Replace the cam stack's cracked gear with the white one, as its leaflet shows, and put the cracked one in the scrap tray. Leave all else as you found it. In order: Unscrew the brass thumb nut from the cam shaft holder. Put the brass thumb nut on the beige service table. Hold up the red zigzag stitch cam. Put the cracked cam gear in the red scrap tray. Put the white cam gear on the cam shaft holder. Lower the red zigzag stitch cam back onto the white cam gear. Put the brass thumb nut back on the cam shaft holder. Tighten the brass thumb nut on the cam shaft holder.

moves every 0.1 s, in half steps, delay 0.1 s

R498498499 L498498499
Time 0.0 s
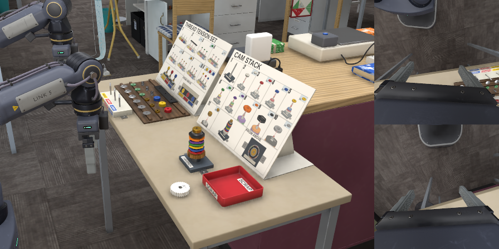C527 R444643479500600500485500599110e383600432 L410626561500600500485500599110e338600560

R498494499 L498494499
R499482498e500482500 L499482498e500482500
R499464498e500464500 L499464498e500464500
R498450499e500456500 L499450498e502456501
R498448499e501458502 L498448499e504458499
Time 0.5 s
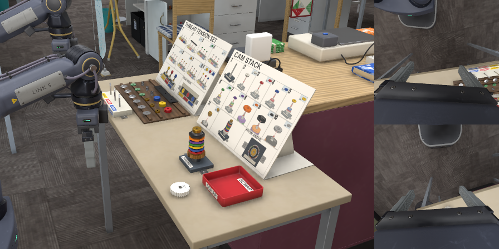C527 R444636479500600500485500599110e383594433 L410619561500600500485500599110e339594560

R499452498e502458501 L498452499e502458499
R499456498e500458500 L497454497e501458498
R498458499e500458500 L496456499e500458500
R498458499e500456500 L498460499e499456502
R498472499e499460498 L498472499e496460501
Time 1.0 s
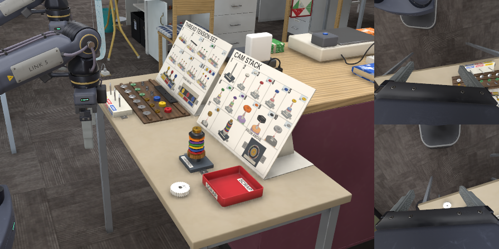C527 R444624479500600500485500599110e383582433 L409607561500600500485500599110e339582560

R499488498
hold
hold
R498496499
hold
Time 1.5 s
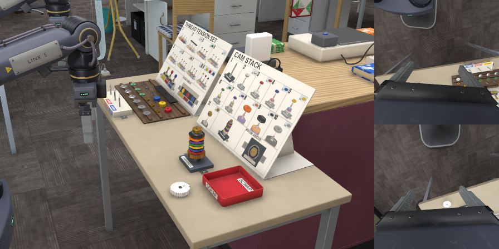C527 R444623479500600500485500599110e383580432 L410605561500600500485500599110e338580560

B501500501
B508503505
B519507513
B532512522
B543517530
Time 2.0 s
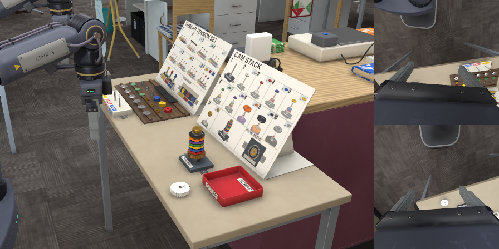C527 R450622487500600500481500598110e392580438 L413605567500600500481500598110e343580564

B550520535
B555522540
B556522540
B557522540
B551520536
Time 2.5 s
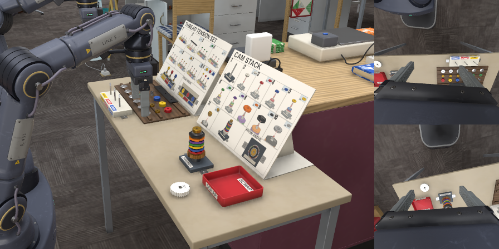C527 R475623521500600500467500594110e424580464 L427605595500600500467500594110e357580582

B545518532
B536514526
B523508517
B510503507
hold
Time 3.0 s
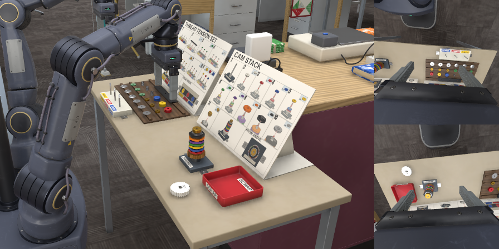C527 R486623542500600500460500592110e439580480 L432605611500600500460500591110e363580592

hold
hold
hold
hold
hold
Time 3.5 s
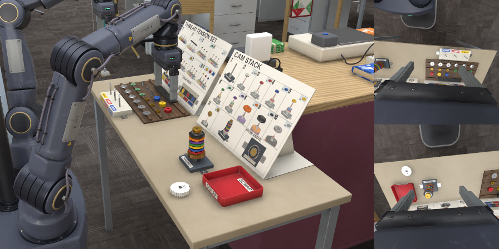C527 R486623541500600500460500592110e440580480 L432605611500600500460500592110e364580592

R501502498500512500500 L504506493499510502460
R507506497500526500500 L509514489500526504460
R514514497500550500500 L519526481499546506460
R519520495500574500500 L528538473499566509460
R525526497500592500500 L537550466500584512472
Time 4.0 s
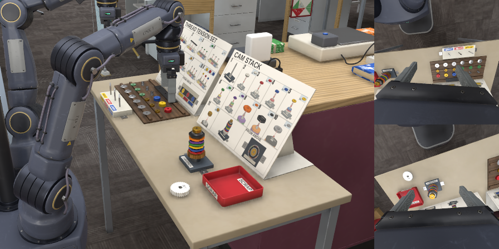C527 R489626541500600500495500600110e440580482 L436611607495600500491500600080e367579592

R528528496500602500460 L542556462502598513500
R529528494501608498460 L546560462504604512500
R529528494501608498460 L546560462508606514500
R526528495500604500460 L547560465512604512500
R526528495500604500460 L548558466514600511500
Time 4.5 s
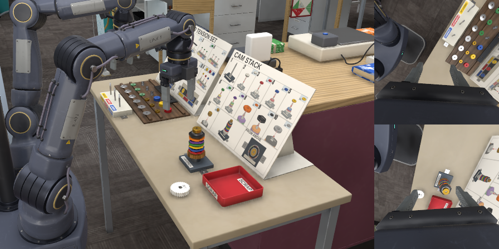C527 R497634540500600500579500561078e440581486 L449627598488598514575500566066e378579591

R529528494500606500469 L549556469525600513500
R529528494501604498500 L547552472536596510500
R528528496501604498500 L548548475545592504500
R525526497500604500500 L549544476553588497500
R526528495500602500500 L555542475559588487500
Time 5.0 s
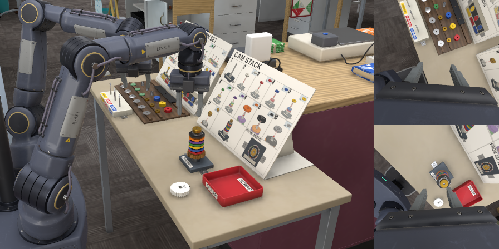C527 R505642539499600500594501467047e441583493 L462642591510585552598500482066e385579588

R524530496500590500500 L559540472556584477500
R516532496500568500500 L553534471547576472500
R511532497499544497500 L544528473536566471500
R503530499499520497500 L530518478523546477500
R500526500500506500487 L515510486512528484500
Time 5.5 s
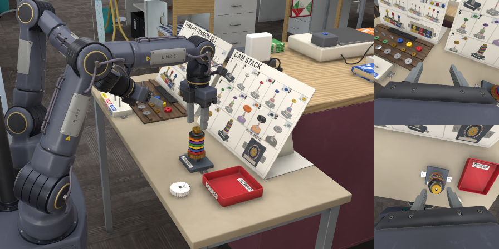C527 R510650538500600500563500423047e442585498 L475651584562554558568501426066e383579587

R500520500 L506504494505514491500
R498514499500498500460 L500500500
R498506499500498500460
R498500499500500500471
hold
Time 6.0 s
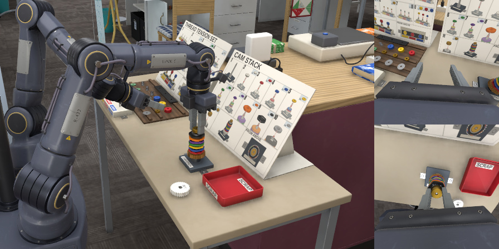C527 R510654538499600500564500423025e443585499 L476651583567550555563500422066e383579587

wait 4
L498498496
hold
hold
L498498499
hold
R499498497501494498500
R499498497501466498500
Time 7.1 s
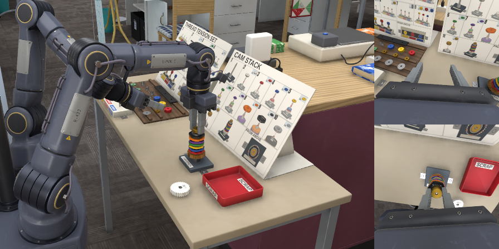C527 R510654538500600500564500423025e443585499 L476651583567550555563500422066e383579587

R498498499500432500500
R498498499500402500500
R498498499500386500500
R497498498500382500500
R497498498500380500500
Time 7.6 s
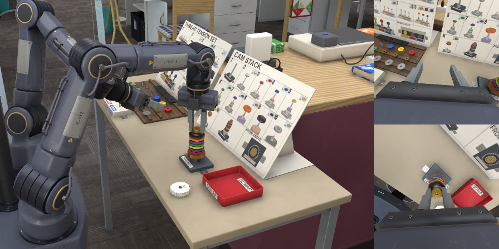C527 R509654539500600500599500489025e446585493 L476651583567550555563500422066e383579587

R497498498500380500500
R497498498500380500500
R497498498500382500500
R497498498500382500500
R497498498502382501500
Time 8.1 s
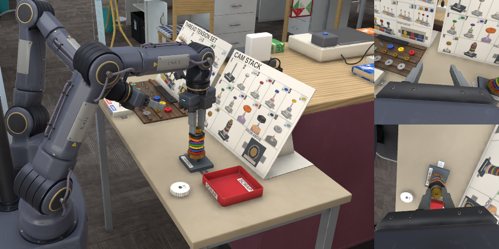C527 R509653538500600500554500584025e450585488 L476651583567550555563500422066e383579587

R497498498502380501500
R498498496500382500500
R499498497500384500500
R499498497500380500500
R499498497500382500500
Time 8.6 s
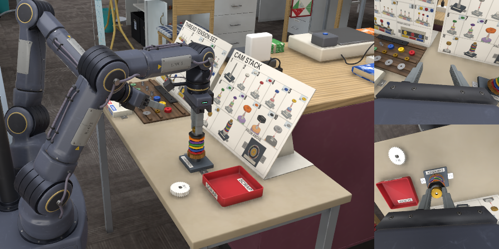C527 R509653538500600500448500585025e454587483 L476651583567550555563500422066e383579587

R499498497500382500500
R499498497500380500500
R498498499500382500500
R498498499500380500500
R498498499500382500500
